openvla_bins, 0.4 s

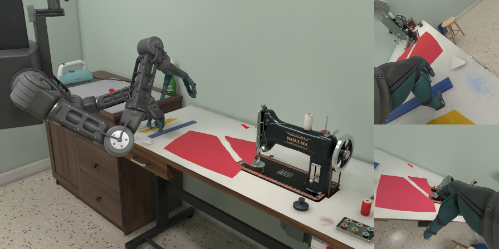R -39 -113 1540, 0 93 38, 93 -14 34, 96, tips 15 -12 123, 21 106 124, 4 106 125, -12 107 122. L -159 34 1985, 0 92 38, -69 -27 67, 28, tips 16 -17 106, 16 -77 107, 6 -43 74, -10 -40 66. Base. Camera 801, 0 -93 -38

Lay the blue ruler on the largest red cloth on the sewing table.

128 128 128 128 128 128 255 128 128 128 128 128 128 128 128 128 128 128 128 172 108 162 128 130 129 73 128 128 128 128 128 128 128 128 128 128 128 128 128 128 128
